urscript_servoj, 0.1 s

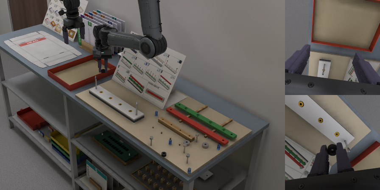R joints 1 19 -95 106 17 -87 26, 34 27 187, 0 0 -100, -79 62 0, 20. L joints -44 78 -43 138 -4 -57 -5, 40 291 266, 0 0 -100, 100 0 0, 94. Torso joints 736. Base. Camera -1023 -1422 1145, 58 62 -53, 74 -67 2
servoj([0.0175, 0.3357, -1.6648, 1.8471, 0.2946, -1.5112, 0.4616]) # right
rq_move(199) # right
servoj([-0.7649, 1.3620, -0.7550, 2.4171, -0.0685, -0.9954, -0.0956]) # left
rq_move(0) # left
set_torso([0.736])
set_base([0.000, 0.000, 0.0000])

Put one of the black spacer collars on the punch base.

servoj([-0.0051, 0.1988, -1.6462, 1.6902, 0.2793, -1.4884, 0.4612]) # right
rq_move(255) # right
servoj([-0.7649, 1.3620, -0.7551, 2.4170, -0.0686, -0.9934, -0.0954]) # left
set_base([0.000, 0.000, 0.0005])
